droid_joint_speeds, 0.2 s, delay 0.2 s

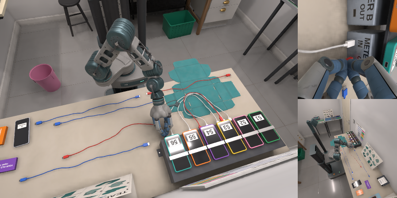R joints 54 -113 27 123 41 0 94, 553 109 859, 75 -1 -66, 46 -71 53, 0, tips 0 -9 158, 9 0 158, 0 9 159, -9 0 159. Torso joints 521. Base. Camera 779 -64 1668, -47 17 -86, 29 96 2

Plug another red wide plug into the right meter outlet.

[0.00, 0.01, 0.00, -0.01, 0.00, 0.00, -0.01, 1.00, 0.000, 0.000, 0.000, 0.000, 0.000, 0.000, 0.000, 0.000, 0.000, 0.000, 0.000, 0.000, 0.000, 0.000, 0.000, 0.00]
